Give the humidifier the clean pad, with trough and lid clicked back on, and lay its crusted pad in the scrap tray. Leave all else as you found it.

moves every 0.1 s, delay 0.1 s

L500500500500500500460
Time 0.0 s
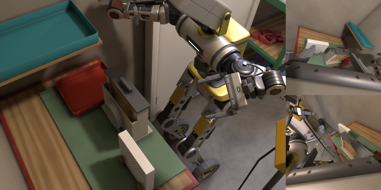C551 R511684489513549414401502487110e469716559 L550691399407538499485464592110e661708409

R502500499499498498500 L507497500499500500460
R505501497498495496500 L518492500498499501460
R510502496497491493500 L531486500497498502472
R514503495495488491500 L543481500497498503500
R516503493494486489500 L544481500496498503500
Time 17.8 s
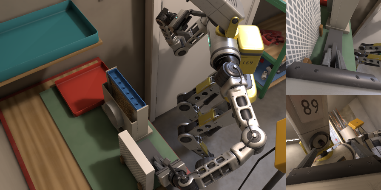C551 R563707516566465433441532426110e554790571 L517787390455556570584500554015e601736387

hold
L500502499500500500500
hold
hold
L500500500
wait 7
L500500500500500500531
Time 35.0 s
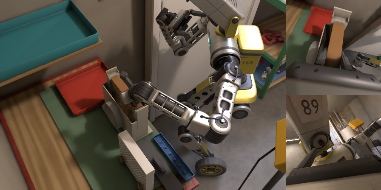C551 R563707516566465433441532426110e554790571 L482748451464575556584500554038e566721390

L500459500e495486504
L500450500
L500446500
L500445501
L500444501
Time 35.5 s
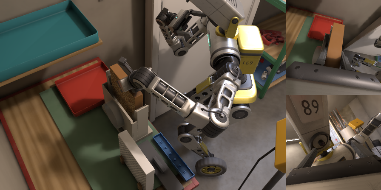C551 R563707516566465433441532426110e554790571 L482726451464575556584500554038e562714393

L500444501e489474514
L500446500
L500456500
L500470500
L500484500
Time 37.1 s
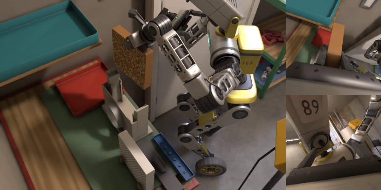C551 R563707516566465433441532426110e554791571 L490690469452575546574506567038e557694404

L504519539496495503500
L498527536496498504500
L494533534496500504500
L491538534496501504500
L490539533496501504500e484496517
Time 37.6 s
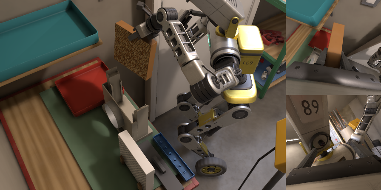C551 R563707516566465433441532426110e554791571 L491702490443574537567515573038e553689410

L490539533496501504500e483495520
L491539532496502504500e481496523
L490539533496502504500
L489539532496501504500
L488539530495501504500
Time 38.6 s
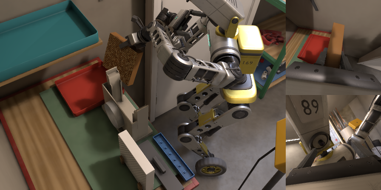C551 R563707516566465433441532426110e554790571 L476743520432568527566540563038e532690437

L457520480488502513500
L454520475487502513500e491515503
L453521474489502514500e491517501
L453521474490502514500e490521501
L458521476491502512500e490523500
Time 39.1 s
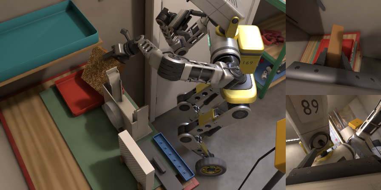C551 R563707516566465433441532426110e554790571 L454755511419556517556567548038e526697440

L463521479492502510500e490525500
L472521484496501508500e492522500
L481520488499500505500e494520498
L489518492e496516496
L493515495504500499500
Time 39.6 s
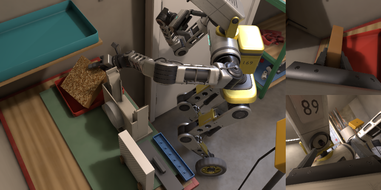C551 R563707517566465433441532426110e554791571 L438763502410542511543585532038e522707443

L496511496
L498509496506499498540
L499507496506499498540
L498506496506499498540
L498498498504500500538
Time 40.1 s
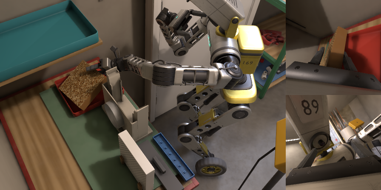C551 R563707516566465433441532426110e554791571 L436768501410542511543584532071e521710443

hold
hold
L500500500
L501505501502500498500
L502511502504500496500
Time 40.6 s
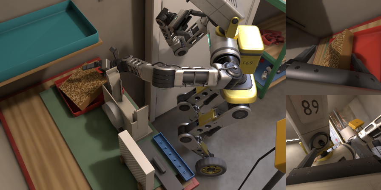C551 R563707516566465433441532426110e554790571 L436768501410542512543583535110e521710441

L503520502506500493500e498513496
L504526503507500492500e497521494
L504523503506500493500e498517495
L502516502504500495500e499510498
L502508501502500497500
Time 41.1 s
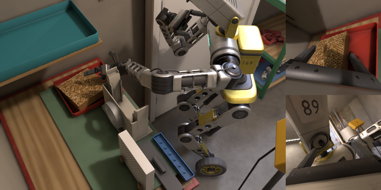C551 R563707516566465433441532426110e554790571 L437778502415550517552574543109e520717440

L501503500
hold
hold
L504500503
L510498507
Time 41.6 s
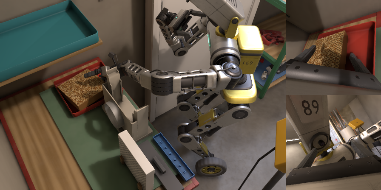C551 R563707516566465433441532426110e554791571 L438780502416552518554572544109e520718439

L515490510
L516480509
L517469505502498498500
L519463500503496496460e509472493
L525460495506494494460e513469488
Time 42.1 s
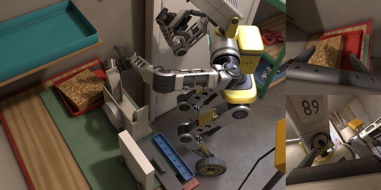C551 R563707516566465433441532426110e554790571 L447768506417554517555569547105e523710437

L530460491508492492460e517470484
L533461488509490490488
L535461487509489490500
L536462487509489490500
L536462486510489489500
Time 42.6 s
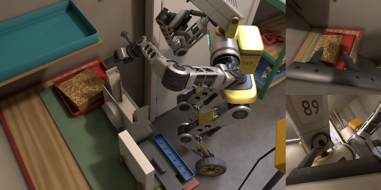C551 R563707516566465433441532426110e554791571 L463748501424563513555553565062e530698430

L536461487510489489500e523481482
L536461486510490490500e524482483
L533464483509492491500
L528468478508494493500
L521474470506499496500
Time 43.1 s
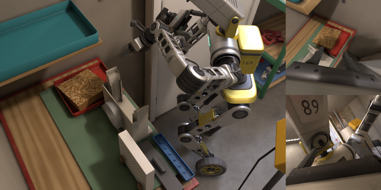C551 R563707516566465433441532426110e554790571 L482728492434574513550531581062e543689419

L516479464504504499500
L509484456502508502500
L505489451501510505500
L503494449502511505500
L503499449502510503500
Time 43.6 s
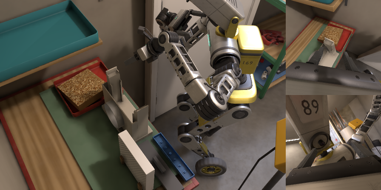C551 R563707516566465433441532426110e554790571 L489719470434571525558528576062e558700400

L503504448503508501500
L504507448503507500500
L505510448504506499500
L505513449504506497500
L505514449504505497500
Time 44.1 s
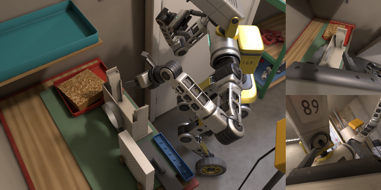C551 R563707516566465433441532426110e554790571 L491722442438568539568523569062e576720388

L505513449504505497500
L506513448504505497500
L506513448504505497500
L505513448505505497500
L505513449505505497500
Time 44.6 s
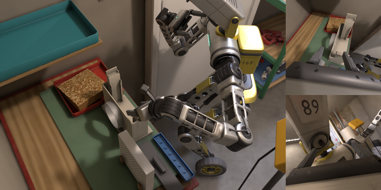C551 R563707516566465433441532426110e554790571 L494730412447567552576512563062e586729386

L505514449504505497500
L505513449504505497500
L505513448504505497500
L505513450504505497500
L504511459503504497500e474483506
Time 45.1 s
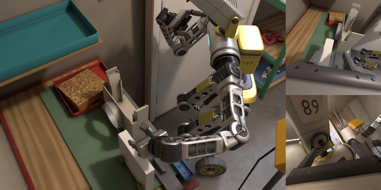C551 R563707516566465433441532426110e554790571 L497737384456565562583502556062e579725387

L503507471502503498500e477483507
L501502485
L500501495
hold
hold
hold
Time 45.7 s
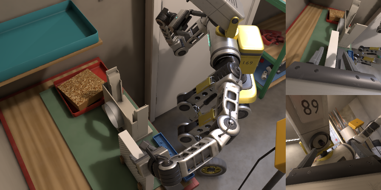C551 R563707516566465433441532426110e554790571 L498739376459564565584500554062e573721388

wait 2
L497504504
L494510508
L492516512
L492520513500499500500
L493520511
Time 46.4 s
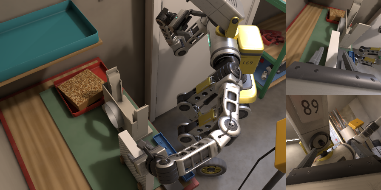C551 R563707516566465433441532426110e554790571 L496743379459564564584500554062e574723388

L495518508
L497514505
L498510503
hold
hold
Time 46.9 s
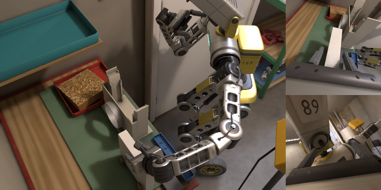C551 R563707516566465433441532426110e554790571 L493751383458564564584500555062e577725387

L500500500
L500500500500500500473
hold
hold
hold
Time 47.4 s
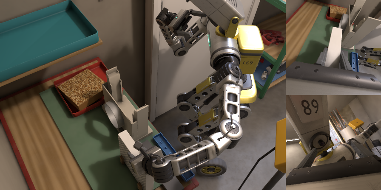C551 R563707516566465433441532426110e554790571 L493752384458564564584500555037e577725387

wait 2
L500494500
L500486500
L499470502
L499456505
L497449511
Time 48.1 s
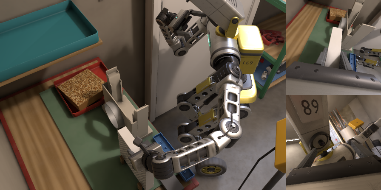C551 R563707516566465433441532426110e554790571 L493743384458564564584500555038e576724387

L495449517500499501500
L492450523
L492451527500499502500e491480504
L491451528e491477507
L492451528500499502500
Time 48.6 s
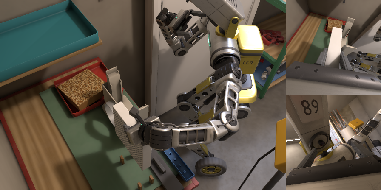C551 R563707516566465433441532426110e554790571 L490716395456564563583502556038e571716389

L492453529
L492456530
L494462535
L496469540
L498478546500501500500
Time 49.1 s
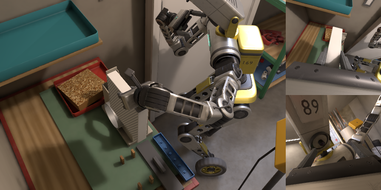C551 R563707516566465433441532426110e554790571 L486693412455564563583503556038e564704395

L499485550e500491504
L499491553500501499500
L500495552501501498500
L497501548501502498500
L494505540
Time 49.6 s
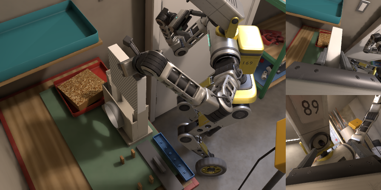C551 R563707516566465433441532426110e554791571 L485687439458564564584501555038e563699398

L493507529
L495507518
L497504508
hold
hold
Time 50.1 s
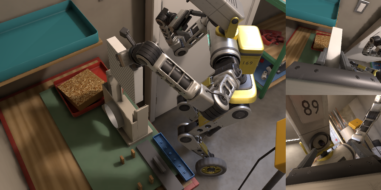C551 R563707516566465433441532426110e554791571 L483690451458564564584500554038e560699399

hold
L500504499
L500509499
L500515499
L500520500e508510492
L500523500501500500500e508510492
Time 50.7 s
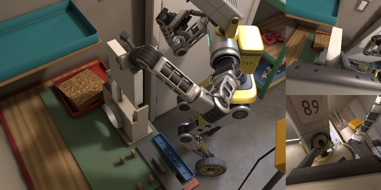C551 R563707516566465433441532426110e554791571 L483695450458564564584500554038e561701398

L501523500
L501525500
L500528500
L500533499
L500539499
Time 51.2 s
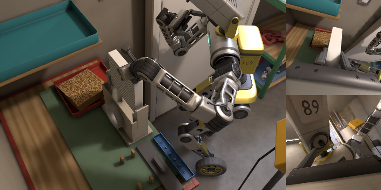C551 R563707516566465433441532426110e554791571 L483709450458564565584500554038e565708394

L500545500
L500549500
L500548500
L500546500
L501538500
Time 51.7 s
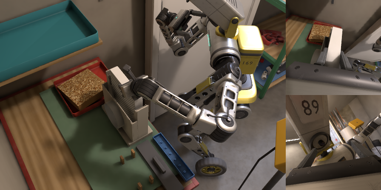C551 R563707516566465433441532426110e554791571 L483734450458564565584500554038e569718389

L501530500
L500520500
L500512500
hold
hold
